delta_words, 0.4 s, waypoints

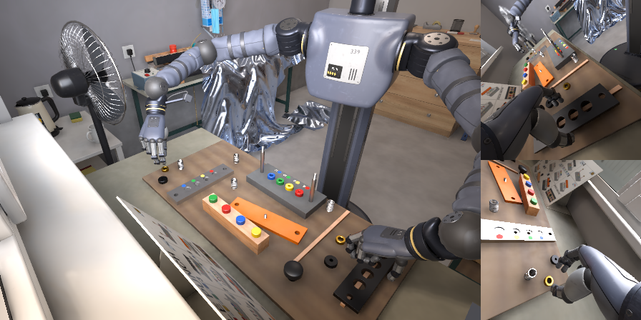R -259 528 787, 0 100 -3, -1 -3 -100, 32, tips 15 23 125, 24 71 125, 6 70 125, -10 40 66, -22 39 59. L 284 547 393, -1 100 2, 69 2 -73, 66, tips 15 -6 125, 24 -87 125, 6 -87 125, -10 -40 66, -22 -39 59. Base. Camera 596, -1 57 82, 100 1 0

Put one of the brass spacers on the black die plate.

R right 0 open 1t500500500i500500500m500500500r500500500l500500500 L right 1 down 15 near 1 tipnear 1 open 1t500500500i500501500m500500500r500500499l500500500 B500500500
